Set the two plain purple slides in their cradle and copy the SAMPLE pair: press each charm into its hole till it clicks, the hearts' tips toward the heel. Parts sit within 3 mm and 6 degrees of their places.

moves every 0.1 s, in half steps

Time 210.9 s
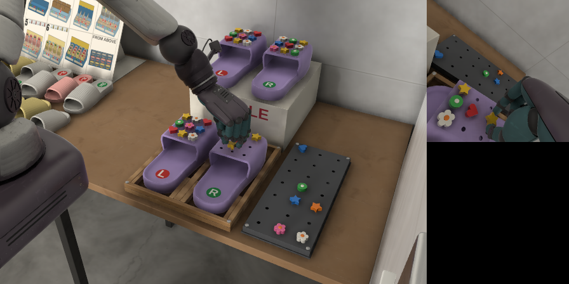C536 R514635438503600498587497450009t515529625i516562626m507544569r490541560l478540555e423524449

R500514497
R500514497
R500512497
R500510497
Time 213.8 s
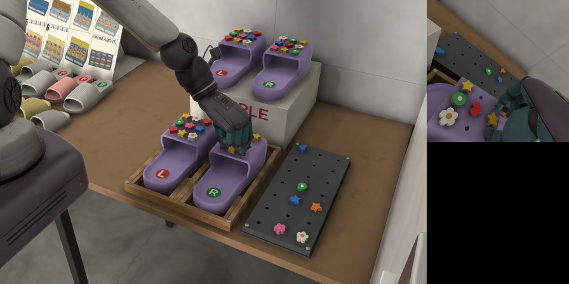C536 R515638438503600498587497450018t515524624i515570626m507544574r490541566l478539559e424526450

R500492497
R502484496i500499500
R503470494
R506462486500496500500
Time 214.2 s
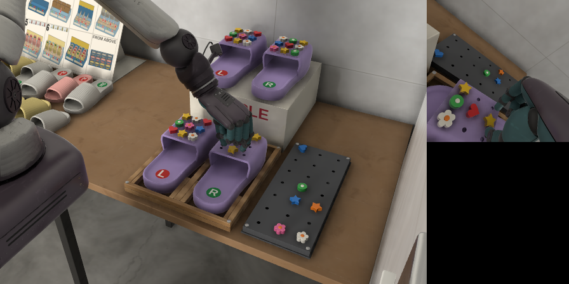C536 R515636438503600498587497450017t515524624i515570626m507544574r490540566l478539559e424525449

R520476462500484500500
R533498436500472500500
R545522414500460500500
R550534401500454500500
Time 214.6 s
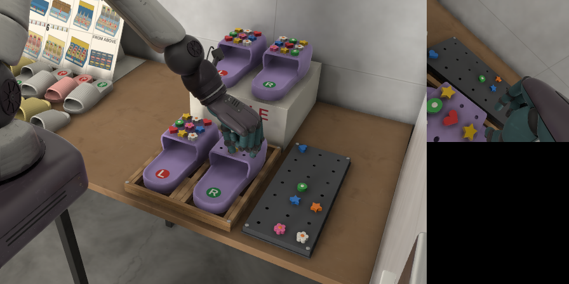C536 R520635428503600498594497465017t515524624i515569626m507544574r490540566l478539559e431519446

R553538396500452500500
R555540394501452499500
R555540394501452499500e655508437
R552542394501452499500e651520430
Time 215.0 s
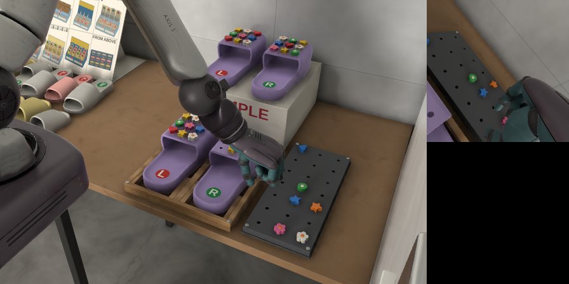C536 R529642411504600499600496492017t515524624i515569626m507544574r490540566l478539559e455518437

R549540400501454501500e640528427
R544538410501458501500e624534428
R532542432501468501500
R518542458501480499500
